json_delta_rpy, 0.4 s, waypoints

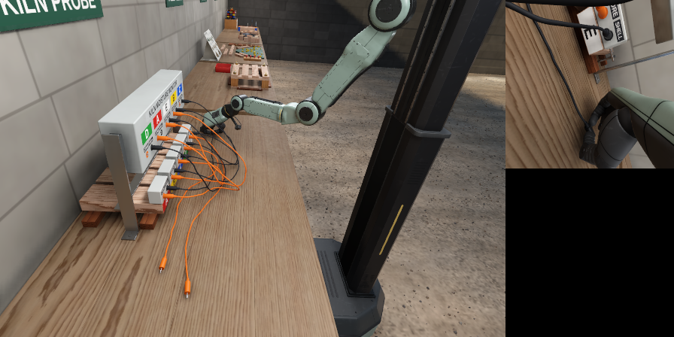R 666 -373 4, 10 -55 -83, 99 17 1, 4, tips 22 39 129, 24 73 131, 8 52 89, -13 48 80. Base. Camera 491 939 622, -3 -85 -53, -100 0 6

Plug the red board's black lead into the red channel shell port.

{"arm": {"position": {"x": -1.0, "y": 0.9, "z": -3.2}, "rotation": {"roll": 0.1, "pitch": 0.2, "yaw": 0.1}, "grip": 0.01, "thumb": {"thumb_x": 0.1, "thumb_y": -0.1, "thumb_z": 0.1}, "index": {"index_x": 0.0, "index_y": -3.4, "index_z": 0.0}, "middle": {"middle_x": 0.0, "middle_y": -0.3, "middle_z": 0.0}, "ring": {"ring_x": 0.0, "ring_y": 0.4, "ring_z": -0.4}}}
